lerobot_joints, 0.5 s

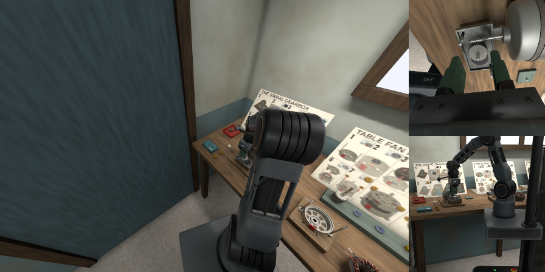R joints 32 14 115 0 51 -51, 397 -209 102, 0 0 -100, 33 -94 0, 42. Torso joints 396. Base. Camera 19 141 650, 70 -22 -68, -30 -95 0
{"j1.pos": 31.8, "j2.pos": 14.3, "j3.pos": 114.8, "j4.pos": 0.0, "j5.pos": 50.8, "j6.pos": -51.2, "grip.pos": 44, "t1.pos": 395.9, "forward.pos": 0.0, "left.pos": 0.0, "turn_left.pos": 0.0}

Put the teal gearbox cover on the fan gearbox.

{"j1.pos": 19.8, "j2.pos": 22.3, "j3.pos": 104.9, "j4.pos": -0.2, "j5.pos": 52.9, "j6.pos": -39.1, "grip.pos": 76, "t1.pos": 395.8, "forward.pos": 0.3, "left.pos": 0.0, "turn_left.pos": 0.0}
